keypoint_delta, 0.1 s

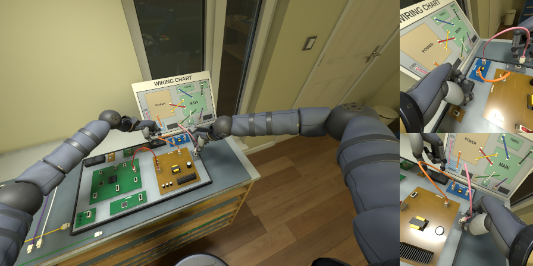R -14 540 425, -25 95 -21, -32 12 94, 1, tips 15 36 125, 16 60 126, 6 44 66, -10 42 58, -21 41 53. L -204 532 480, 35 93 -15, -40 0 -92, 13, tips 15 -27 125, 15 -66 125, 6 -44 74, -10 -40 66, -22 -39 60. Base. Camera 625, 0 71 70, 100 0 0

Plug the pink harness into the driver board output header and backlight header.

R484500493526508516529507508t500508498i501493498m500500500r500500500l500500500 L499500500499501496503501504t500500500i500500500m500500499l500500501 B500500500
